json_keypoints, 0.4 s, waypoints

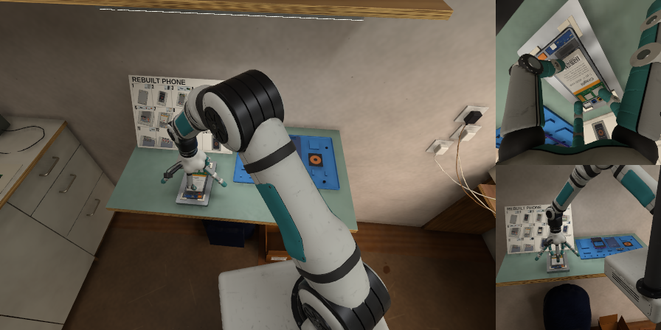R 570 277 50, 1 0 -100, 97 -24 1, 76, tips 0 -46 146, 113 -37 129, 27 37 146, -27 37 146, -113 -36 129. Base. Camera 16 177 817, 60 -11 -79, -17 -99 0
{"arm": {"points": [569.1, 277.6, 170.1, 523.1, 288.8, 49.8, 616.3, 266.2, 50.3], "thumb": [0.0, -45.9, 146.3], "index": [112.8, -36.6, 129.2], "middle": [27.0, 37.1, 146.3], "ring": [-26.9, 37.4, 146.3], "little": [-112.8, -36.5, 129.2]}, "base": [0.0, 0.0, 0.000]}

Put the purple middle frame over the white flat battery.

{"arm": {"points": [607.9, 179.6, 186.1, 552.7, 167.1, 65.9, 663.6, 193.0, 66.2], "thumb": [0.0, -54.9, 146.3], "index": [113.1, -36.8, 129.3], "middle": [32.0, 45.1, 146.3], "ring": [-31.9, 44.4, 146.3], "little": [-112.3, -36.7, 129.5]}, "base": [0.2, 0.0, 0.000]}
